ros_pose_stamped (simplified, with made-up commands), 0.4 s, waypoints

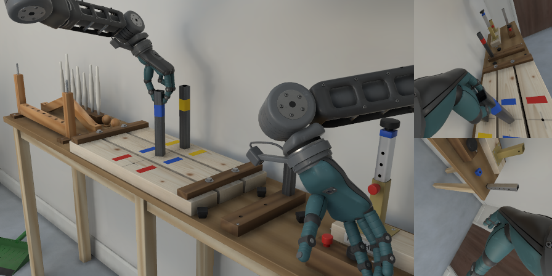R -234 -244 197, -76 -11 -64, 45 -79 -41, 96, tips 15 -12 123, 21 106 124, 4 106 125, -13 107 122. L 463 280 216, -1 1 -100, 7 100 1, 10, tips 18 -35 123, 23 -68 126, 5 -51 121, -10 -43 55. Base. Camera -816 -217 565, 91 25 -33, 27 -96 1
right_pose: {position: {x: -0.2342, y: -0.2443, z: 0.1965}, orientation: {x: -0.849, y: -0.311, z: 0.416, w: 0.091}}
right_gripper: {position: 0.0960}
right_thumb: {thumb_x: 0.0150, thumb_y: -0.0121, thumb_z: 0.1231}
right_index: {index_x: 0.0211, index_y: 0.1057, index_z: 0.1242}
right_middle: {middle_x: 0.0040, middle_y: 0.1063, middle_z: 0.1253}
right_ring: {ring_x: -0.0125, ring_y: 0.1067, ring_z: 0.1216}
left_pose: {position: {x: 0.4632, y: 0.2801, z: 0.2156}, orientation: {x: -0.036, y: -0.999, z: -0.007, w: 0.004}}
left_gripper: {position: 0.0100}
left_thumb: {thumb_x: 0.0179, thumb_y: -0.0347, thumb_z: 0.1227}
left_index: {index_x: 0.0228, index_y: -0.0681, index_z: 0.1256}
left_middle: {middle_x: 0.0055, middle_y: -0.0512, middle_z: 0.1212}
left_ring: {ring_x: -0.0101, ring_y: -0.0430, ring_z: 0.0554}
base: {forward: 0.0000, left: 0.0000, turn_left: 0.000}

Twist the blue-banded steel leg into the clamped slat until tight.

right_pose: {position: {x: -0.2348, y: -0.2457, z: 0.1969}, orientation: {x: -0.850, y: -0.306, z: 0.420, w: 0.091}}
right_thumb: {thumb_x: 0.0149, thumb_y: -0.0120, thumb_z: 0.1231}
right_index: {index_x: 0.0211, index_y: 0.1056, index_z: 0.1242}
left_pose: {position: {x: 0.4592, y: 0.2708, z: 0.2156}, orientation: {x: -0.371, y: -0.929, z: -0.004, w: 0.006}}
left_gripper: {position: 0.0000}
left_thumb: {thumb_x: 0.0202, thumb_y: -0.0758, thumb_z: 0.0974}
left_index: {index_x: 0.0188, index_y: -0.0342, index_z: 0.1106}
left_middle: {middle_x: 0.0058, middle_y: -0.0526, middle_z: 0.1220}
left_ring: {ring_x: -0.0100, ring_y: -0.0426, ring_z: 0.0558}
base: {forward: -0.0001, left: -0.0001, turn_left: 0.001}
